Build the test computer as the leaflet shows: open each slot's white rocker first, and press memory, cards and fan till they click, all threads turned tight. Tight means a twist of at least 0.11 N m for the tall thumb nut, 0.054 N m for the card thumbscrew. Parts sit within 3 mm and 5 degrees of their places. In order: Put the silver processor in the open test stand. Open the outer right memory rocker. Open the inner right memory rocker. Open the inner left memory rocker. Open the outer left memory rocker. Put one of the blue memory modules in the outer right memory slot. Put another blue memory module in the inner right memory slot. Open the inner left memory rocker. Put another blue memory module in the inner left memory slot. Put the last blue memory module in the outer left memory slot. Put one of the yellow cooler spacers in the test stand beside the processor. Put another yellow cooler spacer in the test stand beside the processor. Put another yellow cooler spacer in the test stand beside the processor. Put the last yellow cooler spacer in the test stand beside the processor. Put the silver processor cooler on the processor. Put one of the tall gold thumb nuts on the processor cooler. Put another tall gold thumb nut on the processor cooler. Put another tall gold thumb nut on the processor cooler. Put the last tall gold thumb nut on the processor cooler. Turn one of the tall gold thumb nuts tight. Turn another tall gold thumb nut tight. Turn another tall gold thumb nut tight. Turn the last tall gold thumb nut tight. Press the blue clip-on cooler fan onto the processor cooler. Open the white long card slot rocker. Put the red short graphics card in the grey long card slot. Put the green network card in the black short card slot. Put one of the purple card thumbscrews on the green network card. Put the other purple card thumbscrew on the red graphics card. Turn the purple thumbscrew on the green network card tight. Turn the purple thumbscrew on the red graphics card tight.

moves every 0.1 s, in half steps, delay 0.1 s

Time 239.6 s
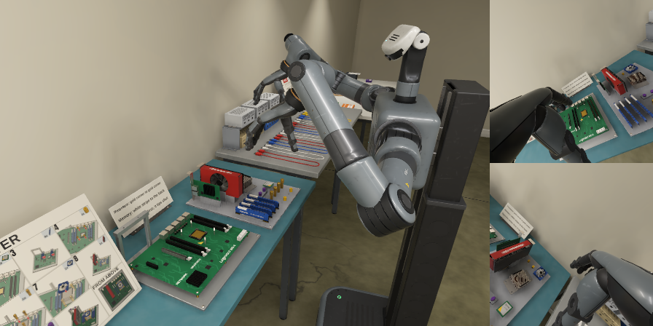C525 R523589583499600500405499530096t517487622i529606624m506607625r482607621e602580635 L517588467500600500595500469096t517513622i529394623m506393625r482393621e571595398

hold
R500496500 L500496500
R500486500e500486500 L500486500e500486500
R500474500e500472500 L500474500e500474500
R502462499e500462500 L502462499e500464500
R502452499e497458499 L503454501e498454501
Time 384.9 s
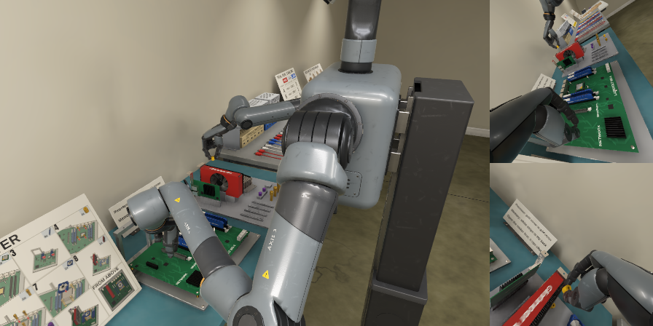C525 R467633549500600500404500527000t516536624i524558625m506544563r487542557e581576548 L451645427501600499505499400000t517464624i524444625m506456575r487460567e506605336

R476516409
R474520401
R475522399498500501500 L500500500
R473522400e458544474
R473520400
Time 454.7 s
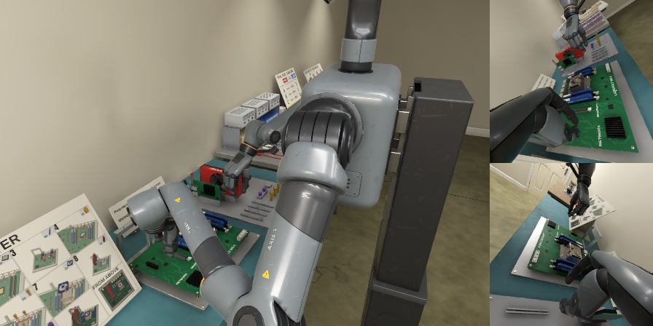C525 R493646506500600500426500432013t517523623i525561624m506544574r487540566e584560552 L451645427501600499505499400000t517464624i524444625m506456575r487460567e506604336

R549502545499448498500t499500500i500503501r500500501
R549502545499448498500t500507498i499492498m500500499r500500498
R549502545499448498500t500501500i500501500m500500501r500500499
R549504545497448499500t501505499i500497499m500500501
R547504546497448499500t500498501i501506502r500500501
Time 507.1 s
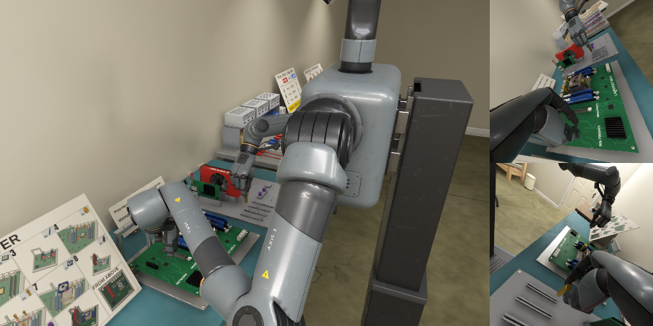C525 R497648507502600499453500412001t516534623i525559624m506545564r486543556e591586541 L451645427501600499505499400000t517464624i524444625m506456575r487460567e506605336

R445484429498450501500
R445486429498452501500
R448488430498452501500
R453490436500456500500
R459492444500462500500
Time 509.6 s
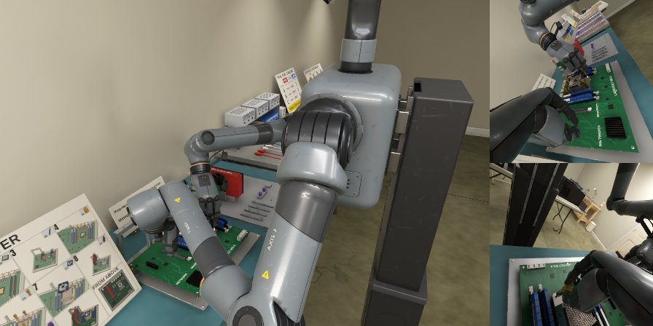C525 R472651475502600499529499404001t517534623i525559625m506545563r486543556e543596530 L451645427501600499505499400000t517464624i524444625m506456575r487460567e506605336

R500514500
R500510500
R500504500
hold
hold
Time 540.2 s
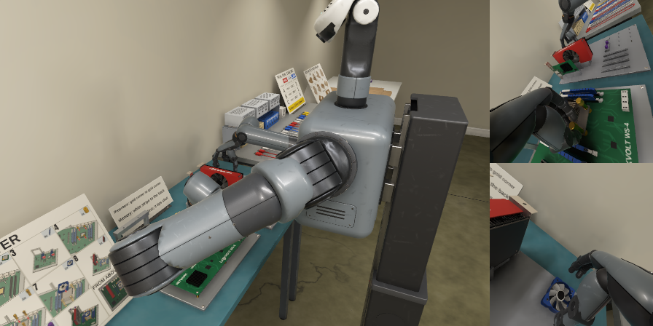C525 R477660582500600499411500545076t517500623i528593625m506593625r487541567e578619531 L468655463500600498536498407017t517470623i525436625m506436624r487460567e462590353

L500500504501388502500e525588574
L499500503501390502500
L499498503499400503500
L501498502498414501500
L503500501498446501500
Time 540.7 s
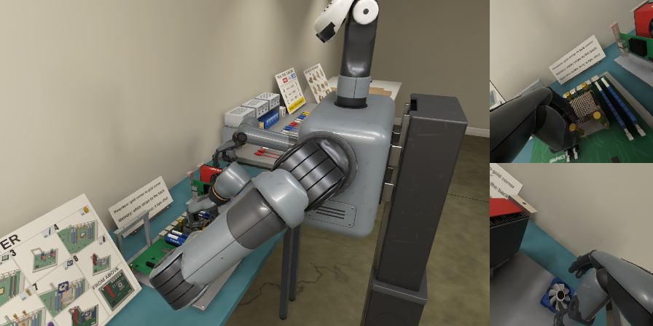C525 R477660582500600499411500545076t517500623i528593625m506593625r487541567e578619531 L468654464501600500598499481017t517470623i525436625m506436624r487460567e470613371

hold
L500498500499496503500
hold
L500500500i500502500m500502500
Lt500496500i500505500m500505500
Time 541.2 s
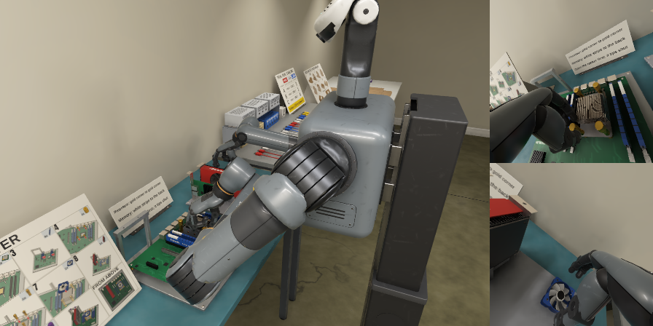C525 R477660582500600499411500545076t517500623i528593625m506593625r487541567e578619531 L468654464500600499600500505017t517470623i525436625m506436624r487460567e474618378

L500502500e494494501
L500504500500502500500i499505500m500505500
L500504500500504500500t500497500i499505500m500505500
L500504500500506500500t500502500i499505500m500501500
L502502499500508500500t500498499i500501499m500501499
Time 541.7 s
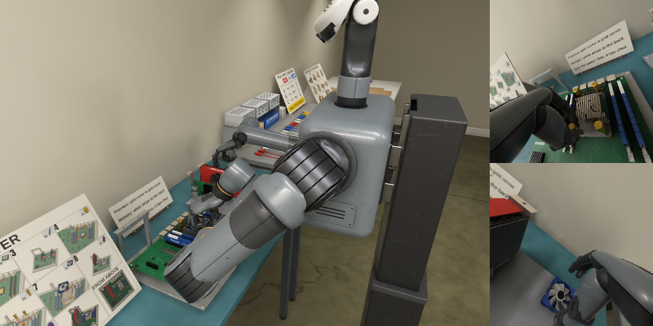C525 R477660582500600499411500545076t517500623i528593625m506593625r487541567e578620531 L468655464500600499600500503008t517467623i524442625m506442625r487460567e473617377

L502502499499516498500t500492497i500503498m500503498r500500498
L502500499499526498500t501485496i500506497m500506497r500500497
L501500497500554500500t501489497i500505498m500505498
L499500498500588500500t500491498r500500497e464438422
L501500497500606500500t500490497i500505498m500505498r500500497
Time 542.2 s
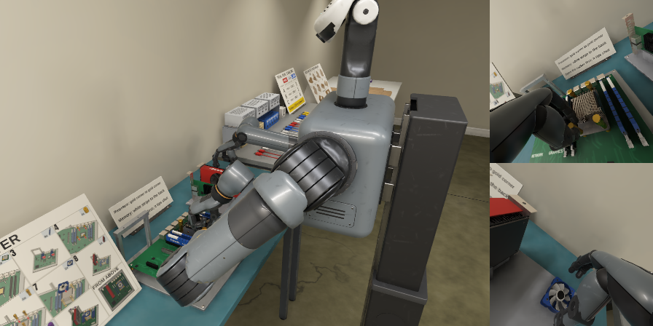C525 R477660582500600499411500545076t517500623i528593625m506593625r487541567e578620531 L468655464500600498598500478006t517465623i524443624m506442624r487460564e470613371

L500500496502610499500t501488496i500506498m500506497e470410417
L498500496502610499500t501487496i499507498m500507497r500500497
L499500498501610497500
L499500498501600497500r500499497
L498500496501588497500
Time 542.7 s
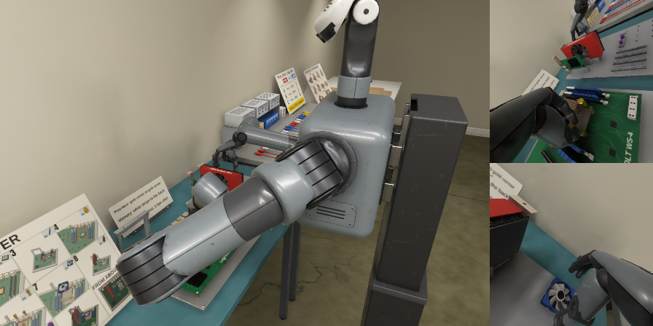C525 R477660582500600499411500545076t517500623i528593625m506593625r487541567e578619531 L468655464499600498532498405005t518465623i524444624m506443624r487460560e461590353

L499500498502582499500
L497500499500574500500r500499499
L495500498500566500500
L495500498499564498500
L496500500497572499500
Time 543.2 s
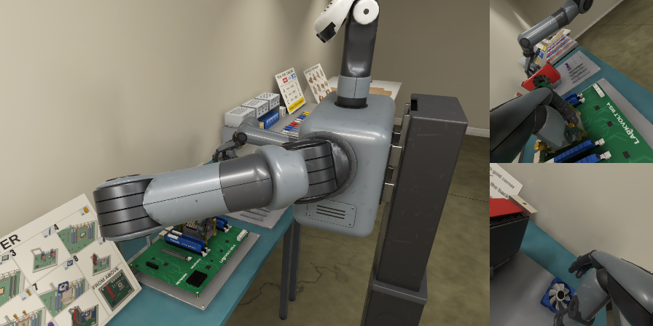C525 R477660582500600499411500545076t517500623i528593625m506593625r487541567e578620531 L468655463499600499460499409005t518465623i524443625m506443624r487458557e454568362

L496500500497584499500
L496500500499594498500
L496500502499602498500
L496500502500608500500e498522592
L499500503500610500500
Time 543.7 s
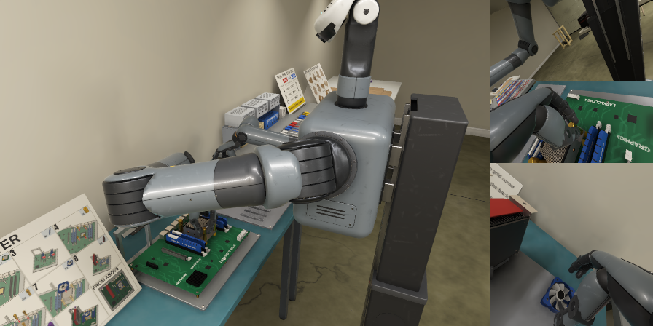C525 R477660582500600499411500545076t517500623i528593625m506593625r487541567e578620531 L467655463500600499406499466005t518464623i524443625m506442624r487458557e452574377

L499500503498612501500
L499500503498612501500e514500593
L499500503498606501500t499488496r500499499
L499500503498592501500
L501500502498570501500
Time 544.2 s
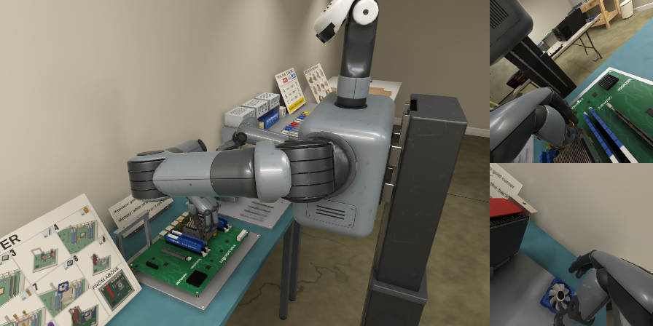C525 R477660582500600499411500545076t517500623i528593625m506593625r487541567e578620531 L466655463500600500422500563004t518464623i524443625m506442624r486458557e454575400

L501500502498538501500
Le503492512
hold
hold
L502500499500498500500t499494498i500505498m500505498
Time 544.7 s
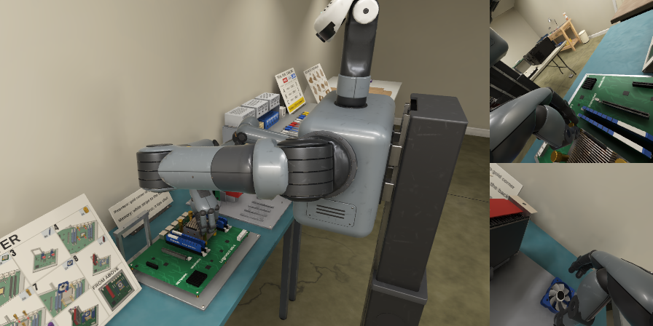C525 R477660582500600499411500545076t517500623i528593625m506593625r487541567e578619531 L466655464500600499446501584004t518463623i524443625m506442625r486457556e456574406

L502500499500496500500t500499500i500501500m500501500
L502498499500494500500t500501500i500499500m500499500
L500496500500490500500t500501500i500498500m500498500
L500496500500484500500t500502500i500498500m500498500
L500494500500472500500t500503500i500497500m500497500
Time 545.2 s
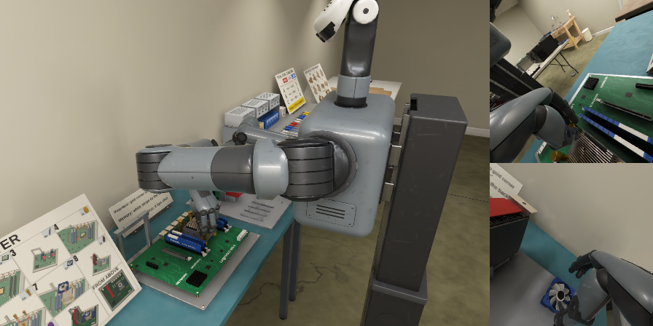C525 R477660582500600499411501545076t517500623i528593625m506593625r487541567e578619531 L467655463500600499442501581007t518465623i525442625m506441625r486457556e456575405

L499496498500438500500t500505500i500496500m500497500
L501500497500406500500e484502441
L501500497502394499500t500501500i500497500m500498500r500501502
L501498497502390499500r500501505
L501498497500390500500t500500501r500501505e491490404
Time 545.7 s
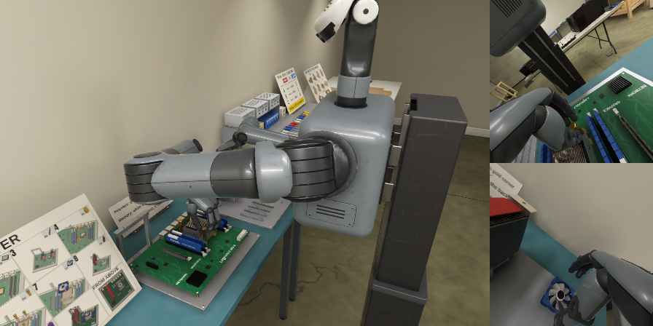C525 R477660582500600499411501545076t517500623i528593625m506593625r487541567e578619531 L467654464500600499405500530016t517469623i525437625m506437625r486457557e453575393

L501500497500390500500t499501501r500501505
L502500499503390501500r500501505e503474405
L502500499503394501500r500501504e506460417
L502498499502410499500r500501503e505448446
L502498499502430499500
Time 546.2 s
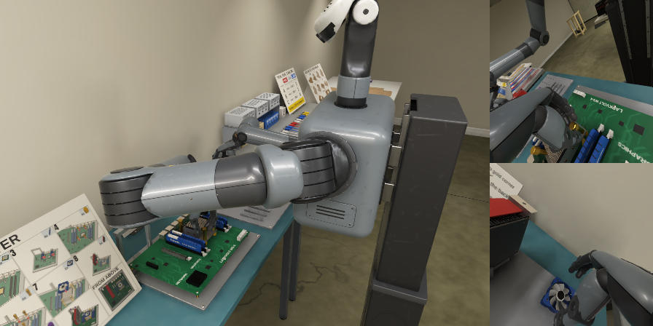C525 R477660582500600499411501545076t517500623i528593625m506593625r487541567e578619531 L467655463499600498425498433017t517470624i525436625m506436625r487459565e452569369

L503500501503440501500
L503500501503442501500
L504500500502440499500
L506500499500440500500
L502500499501440502500
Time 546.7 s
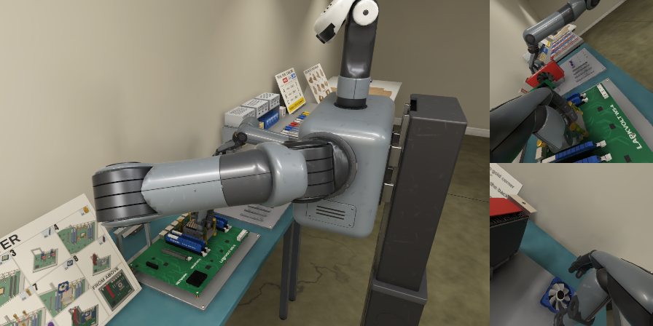C525 R477660582500600499411500545076t517500623i528593625m506593625r487541567e578620531 L467655463500600498477498403018t517470624i525436625m506436625r487460566e454566361

L500502500501424502500
L501502502501404502500e528596489
L500500504501392502500
L500498504502390504500
L499500503499390503500e518588569
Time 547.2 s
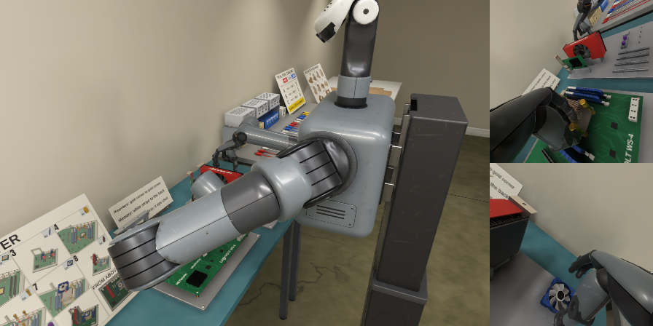C525 R477660582500600499411500545076t517500623i528593625m506593625r487541567e578619531 L468654464501600498553498415017t517470624i525436625m506436625r487460566e460590356

L499500503499390503500
L499500503499400503500e526572590
L500500500496414502500
L502500499496444502500
hold
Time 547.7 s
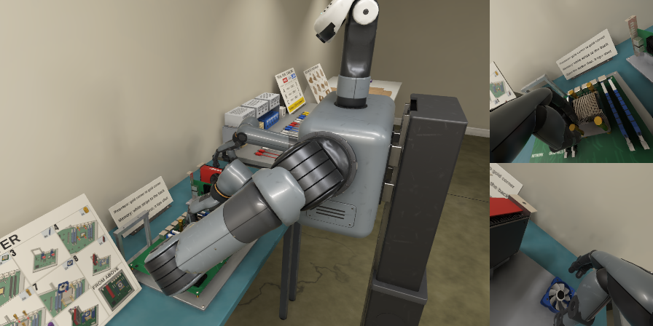C525 R477660582500600499411500545076t517500623i528593625m506593625r487541567e578620531 L468654464501600500600499494017t517470624i525436625m506436625r487460566e467610375

L501500497498496501500
hold
hold
L501500502e516518501
Le541544498
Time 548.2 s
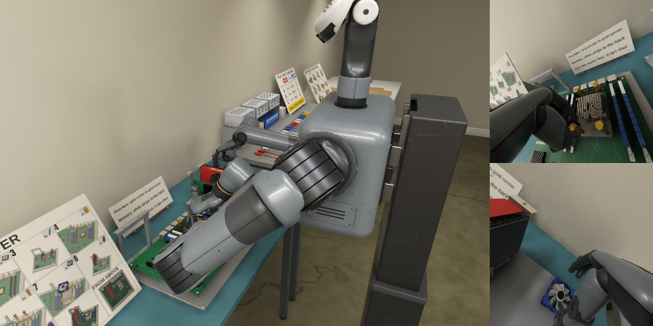C525 R477660582500600499411500545076t517500623i528593625m506593625r487541567e578620531 L468654464500600499600500504017t517470624i525436625m506436625r487460566e469612378

L500500500e561558497
L499500498e568558498
Le570554502
L499502498e572550507
Le576546510
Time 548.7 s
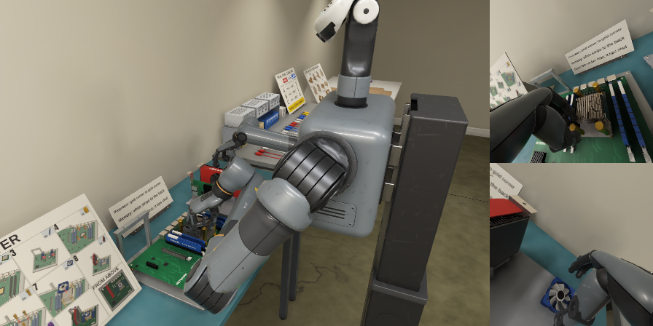C525 R477660582500600499411500545076t517500623i528593625m506593625r487541567e578619531 L468654464501600499600499504017t517470624i525436625m506436625r487460566e484626378

Le565534510
hold
L499500498501498502500
hold
hold
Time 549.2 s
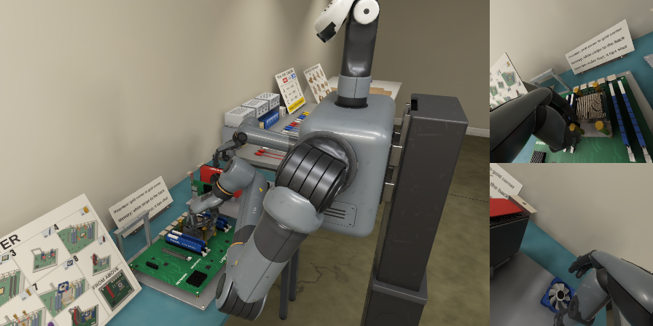C525 R477660582500600499411500545076t517500623i528593625m506593625r487541567e578619531 L468654464500600499600500505017t517470624i525436625m506436625r487460566e496633380

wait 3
L500500500
hold
hold
L503502501t500494500i499506500m500505500
L504504503
L503504501500502500500t500494500i499506500m500506500
L502506499498504501500t500500499i499507500m500506500
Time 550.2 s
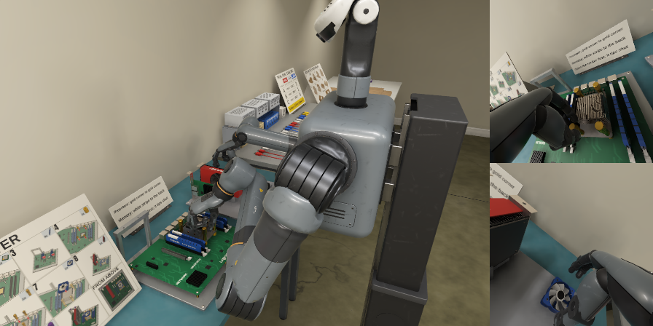C525 R477660582500600499411500545076t517500623i528593625m506593625r487541567e578619531 L468654464500600499600500505011t516467624i525439625m506440625r487460566e496633380

L500504500498508501500m500501499
L500502500500510500500t501492498i500504498m500503498
L502502499501518497500t502484496i500505497m500504497r500500497
L504502498499530498500t502480494i500506496m500506497
L502502499500562500500t501484495r500500497
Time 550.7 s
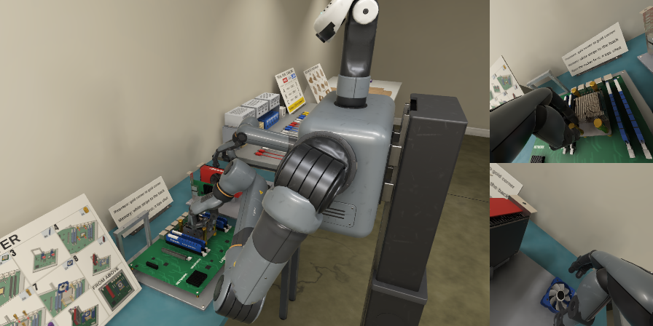C525 R477660582500600499411501545076t517500623i528593625m506593625r487541567e578619531 L468655464500600499600500496006t517465624i524443625m506442624r487460566e495633377

L499502498500592500500t501484495i499509497m500507497r500500497
L499500498502606499500m500508497r500500497e446444402
L499500498502610499500r500500497
L499502498502610499500r500500497
L499502498500610500500
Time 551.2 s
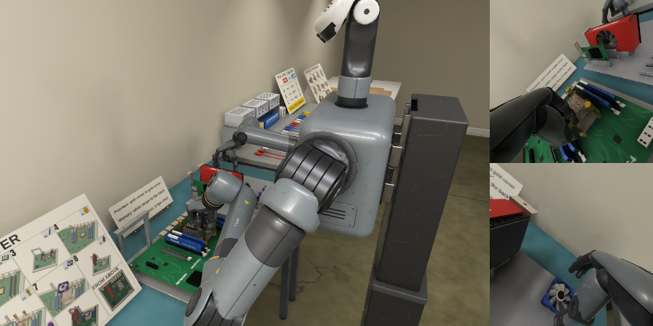C525 R477660582500600499411500545076t517500623i528593625m506593625r487541567e578620531 L468655464499600498565499424005t517464624i524443625m506442624r487460561e483621356

L499502498499608498500
L497502499501606497500i499507497r500499498
L496502497501604497500
L496502500499604498500
L496502500499606498500r500498499
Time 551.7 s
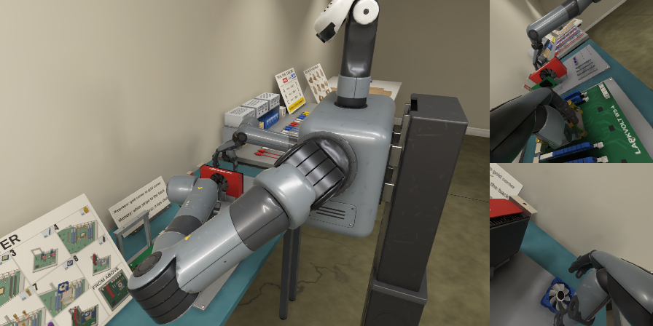C525 R477660582500600499411500545076t517500623i528593625m506593625r487541567e578619531 L468655463499600499470499405005t517464624i524443625m506442625r487459557e465597353

L496502502501608497500
L498500501499610498500
L499500503499612498500
L499502503497612499500
L499500503497610499500
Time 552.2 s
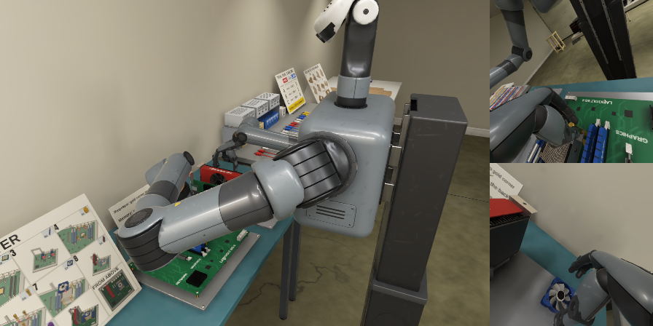C525 R477660582500600499411500545076t517500623i528593625m506593625r487541567e578620531 L467655463500600500403500476005t517464624i524443624m506442625r486457556e457592375

L501500502497610499500
L502500504498610501500e501464593
L504500503498600501500e496436582
L504500503498586501500t498486494i499508497e498432568
L503500501498556501500e500452542
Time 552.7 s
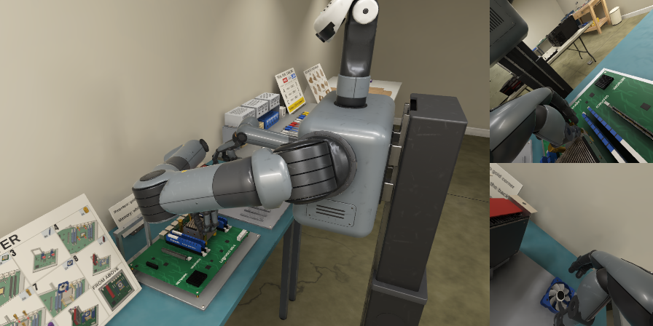C525 R477660582500600499411500545076t517500623i528593625m506593625r487541567e578619531 L467655464500600500427501569003t520462623i524442625m506443625r486457556e456584399

hold
hold
L502500499500500500500t497489496m500506497
L502500499500498500500t499495499i500503499m500503499
L502498499500494500500t501500500i500499500m500499500
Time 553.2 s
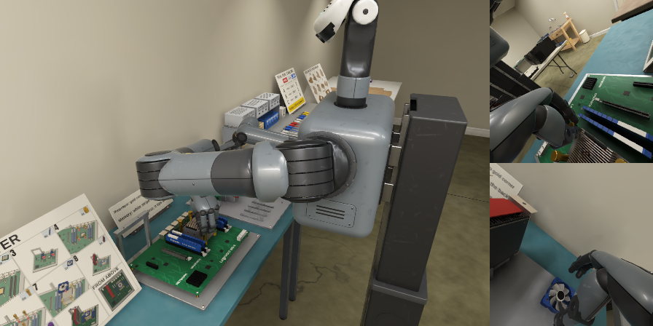C525 R477660582500600499411501545076t517500623i528593625m506593625r487541567e578620531 L466655464500600499445501584004t518463623i524443625m506442625r486457556e456578405

L502498499500490500500t501501500i500498500
L500496500500484500500t501502500i500498500m500498500
L500494500500472500500t501502500i500497500m500497500
L499496498501438502500t501504500i500496500m500496500
L501500497500408500500t500504500i500496500e486502440
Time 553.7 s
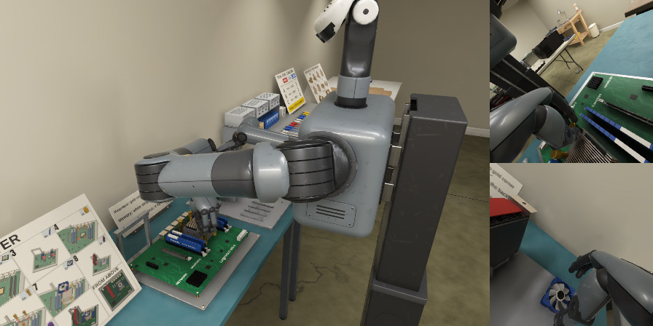C525 R477660582500600499411500545076t517500623i528593625m506593625r487541567e578620531 L467654464501600499434501575010t519466623i525439625m506440625r486457556e455579403

L500500496500394500500t500503500m500498500
L500500496500390500500t499501500m500498500r500501503
L501500497502390499500t499501500r500501505e494498401
L502498499502390499500t498501500r500501505
L502498499502388499500r500501505
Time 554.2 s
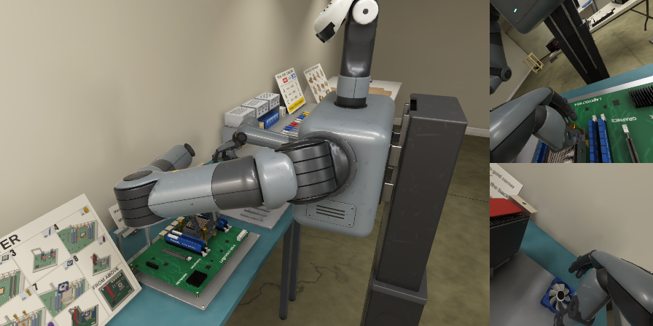C525 R477660582500600499411501545076t517500623i528593625m506593625r487541567e578619531 L467655463500600499401500489017t518469623i525436625m506436625r487458559e452579382

L502500499501390502500r500501505e509474413
L502500499501402502500r500501504
L504498500504416500500r500501503
L504500500504422498500e523528442
L504500500502422499500
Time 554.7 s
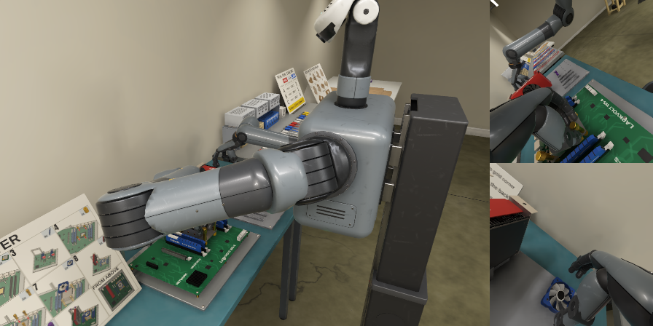C525 R477660582500600499411500545076t517500623i528593625m506593625r487541567e578619531 L467655463499600498452498413018t517470623i525436625m506436625r487460566e455574361

L504500500503422501500
L504500503501416502500
L502500504501404502500
L500500504502392504500
L500500504502390504500
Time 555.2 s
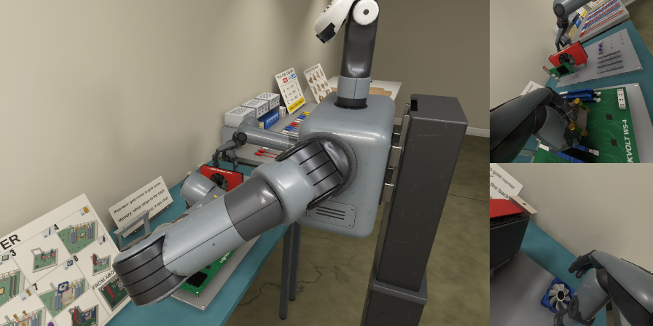C525 R477660582500600499411500545076t517500623i528593625m506593625r487541567e578620531 L468655463500600498528498404018t517470623i525436625m506436625r487460566e463593352

L499498503502390504500
L499498503499388503500e532578589
L502498504499394503500e528560598
L502500504499408503500
L501500502498434501500
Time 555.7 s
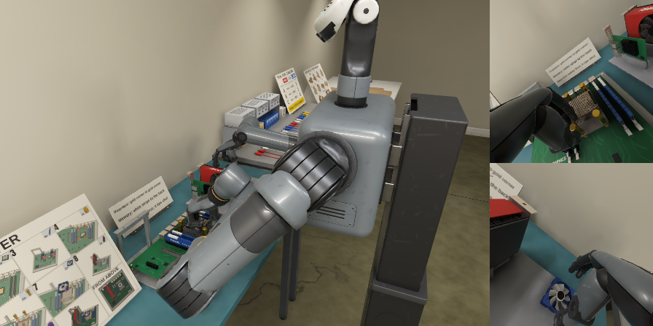C525 R477660582500600499411500545076t517500623i528593625m506593625r487541567e578619531 L468654464500600499597500474018t517470623i525436625m506436625r487460566e473616369

L502498499498468501500
hold
hold
L500500500498500501500
hold
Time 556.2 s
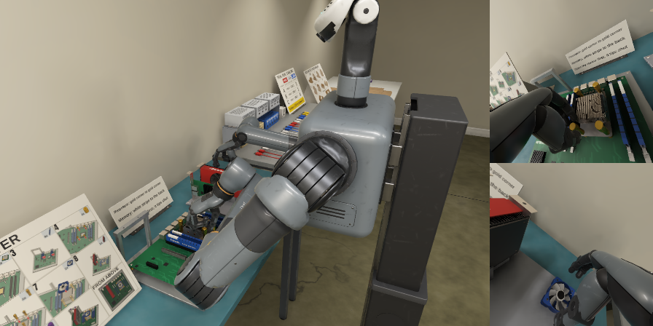C525 R477660582500600499411500545076t517500623i528593625m506593625r487541567e578619531 L468654464500600499600500505018t517470623i525436625m506436625r487460566e478621378

hold
L500502500t500496501i499506500m500505500
L500504500
L500504500500502500500t500496500i499506500m500506500
L500506500500504500500t500494500i499506500m500506500
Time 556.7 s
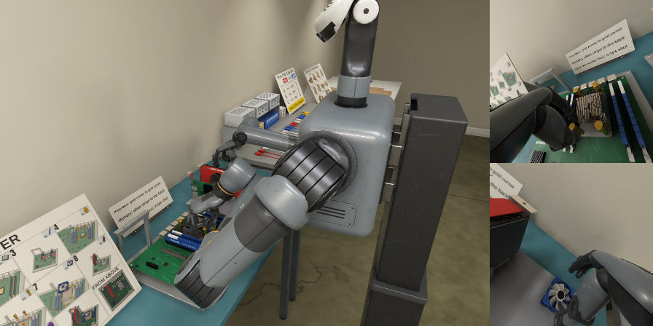C525 R477660582500600499411500545076t517500623i528593625m506593625r487541567e578619531 L468654464499600498600501505012t517468624i525439625m506439625r487460566e478621378

L500506500500506500500t500499500i499506500m500506500
L500502500500510500500t500497499i500502499m500502499
L502502499500518500500t501490496i500504498m500503497r500500498e485488483
L502502499500530500500t501483494i500506497m500505496r500500497
L501502497499562498500t501486495
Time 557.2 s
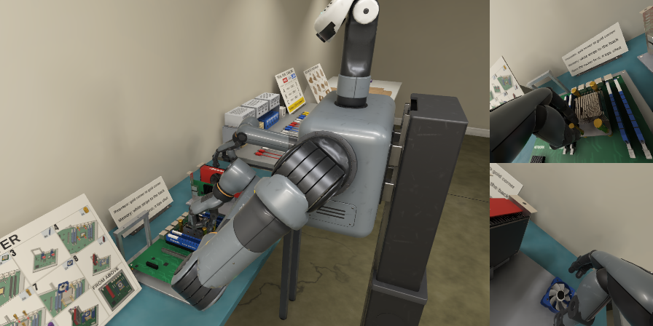C525 R477660582500600499411500545076t517500623i528593625m506593625r487541567e578619531 L468655464499600499600501496007t517466624i524443625m506442625r487460566e476620376

L499500498499594498500t501489497i500506498m500505498r500500497e462436414
L499500498502608499500t501488496m500506498r500500497
L501500497502610499500t501486495i499507497m500507497e466412416
L501500497501610497500t501485495r500500497
L499502498499608498500
